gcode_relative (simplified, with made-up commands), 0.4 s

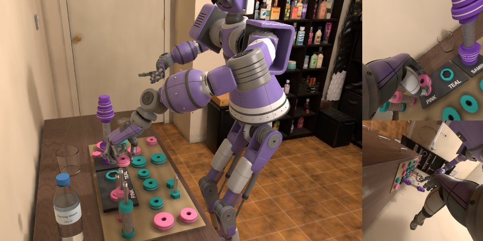R 329 -352 204, 94 30 -15, -30 95 0, 96, tips 15 -12 123, 21 106 124, 4 106 125, -13 107 122. L 552 265 139, 0 -1 -100, -100 7 0, 34, tips 14 -22 124, 23 -69 125, 6 -71 126, -10 -43 56. Base. Camera 666 1133 677, -30 -85 -42, -95 32 3

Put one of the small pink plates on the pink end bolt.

T2 G91 G1 X21.8 Y33.3 Z-6.4 A0.2 B0.1 C3.8 S18.6
